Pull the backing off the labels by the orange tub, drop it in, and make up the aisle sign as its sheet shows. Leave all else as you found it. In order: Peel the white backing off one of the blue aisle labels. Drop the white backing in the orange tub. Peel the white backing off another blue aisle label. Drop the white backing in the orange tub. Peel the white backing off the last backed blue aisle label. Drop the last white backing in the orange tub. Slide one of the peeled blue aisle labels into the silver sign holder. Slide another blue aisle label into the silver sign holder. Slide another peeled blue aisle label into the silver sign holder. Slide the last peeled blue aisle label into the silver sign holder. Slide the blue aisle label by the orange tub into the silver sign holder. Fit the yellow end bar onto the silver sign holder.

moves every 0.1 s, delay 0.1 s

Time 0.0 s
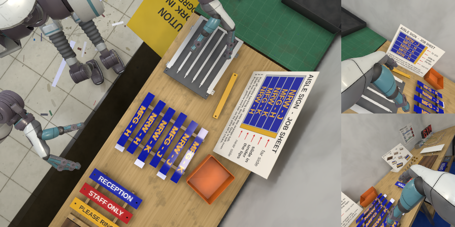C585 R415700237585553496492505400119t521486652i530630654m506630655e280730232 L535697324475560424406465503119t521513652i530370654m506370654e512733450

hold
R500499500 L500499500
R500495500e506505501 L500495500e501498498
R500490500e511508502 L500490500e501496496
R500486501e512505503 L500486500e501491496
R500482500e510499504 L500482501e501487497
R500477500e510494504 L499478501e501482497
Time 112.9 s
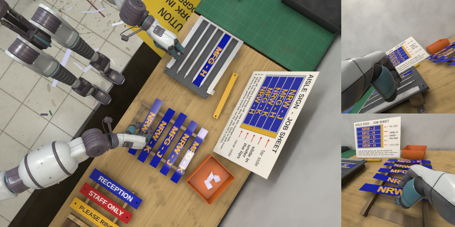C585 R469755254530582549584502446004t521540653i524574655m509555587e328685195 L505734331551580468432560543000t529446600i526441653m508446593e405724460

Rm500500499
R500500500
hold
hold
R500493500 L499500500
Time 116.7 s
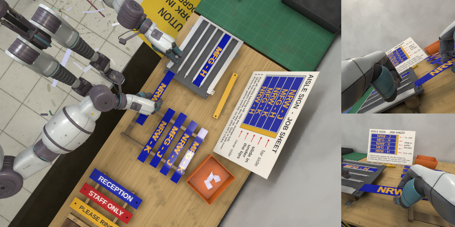C585 R481748287537587533580488442004t521540653i524574655m509555586e352704210 L502735325551580468432560543000t529446600i526441653m508446593e402730452

R506502509 L489515483e488511483
L494517491
R502500503t501503499i501497499 L498515497
L499512499
R500501500 L499511500
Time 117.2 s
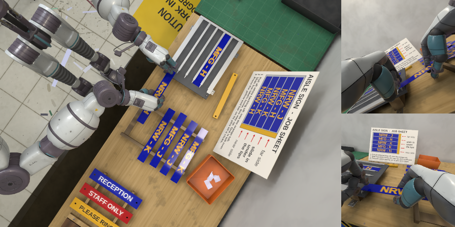C585 R483749290537587533580488442003t521541653i524573655m509555586e354705212 L498741318551580468433560543000t529446600i526441653m508446593e397734446

R500502500 L500508500
L500505500
R501501502 L501503502
R502501504 L503502503
R504501506 L504502505i500499501
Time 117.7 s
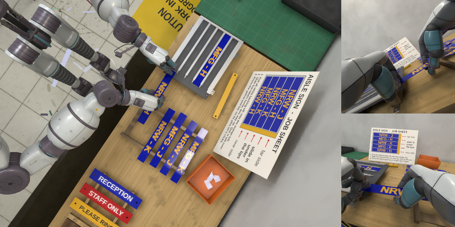C585 R483750290537587533580488442003t521541653i525573654m509555586e355706212 L498744319551580468433561543000t529446600i526440654m508446593e396734446

R505500507e508501503 L505502507
R504500506e507501503 L505502507
R503500505e505501502 L505501506i500501500
Re503501502 Li500504499
Li500502499
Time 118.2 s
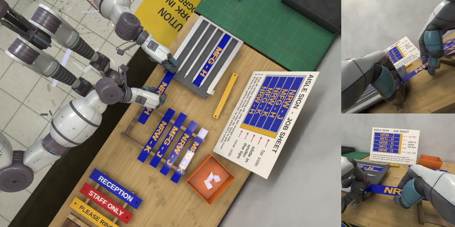C585 R485750293537587533580488442003t521541652i525573654m509555586e357707214 L499744321551580468433561543000t530445600i526438654m508446593e397732449

Li500502499
hold
hold
R500500500 L499499499
R500500499 L498497497
R498501498 L494497493
